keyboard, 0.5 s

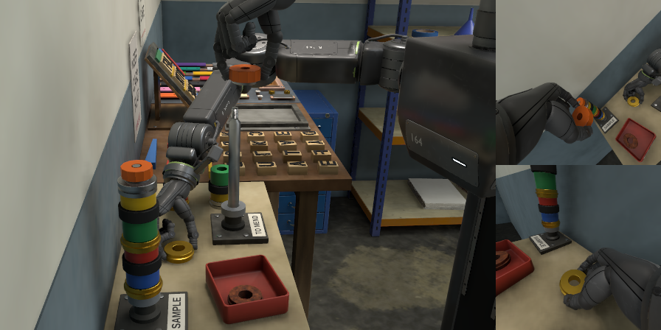R -104 483 780, 35 81 -47, -81 0 -59, 27, tips 12 12 104, 12 68 105, 5 36 60, -8 34 54, -18 33 48. L 0 151 649, 0 100 0, 100 0 0, 20, tips 14 -17 104, 13 -61 106, 5 -37 53, -8 -36 47, -18 -35 42. Base. Camera 1346, 1 39 92, 100 -3 0

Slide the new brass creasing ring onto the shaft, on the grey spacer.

R> r75 x15 thumb 1 4 -1 index 0 -3 -1 middle 0 0 -4 ring 0 0 -2 little 1 0 -3 L> x15
